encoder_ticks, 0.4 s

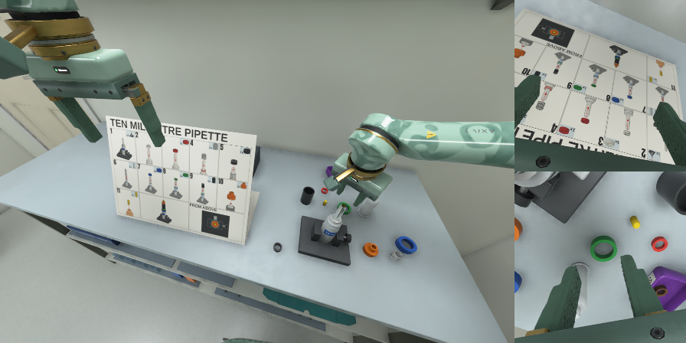R joints 115 42 -110 114 -127 99 -94, 498 -212 106, 15 -16 -98, 71 71 -1, 40. L joints 158 53 -119 113 164 -116 91, 413 261 320, 0 0 -100, 1 100 0, 110. Torso joints 247. Base. Camera 186 8 484, 71 7 -70, 10 -99 0
3361,2526,799,3340,608,3171,980,40,3840,2651,690,3337,3913,729,3087,110,247,0,0,2048

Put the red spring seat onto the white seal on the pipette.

3265,2431,837,3020,741,3097,783,40,3841,2651,690,3337,3913,729,3087,110,247,0,0,2048
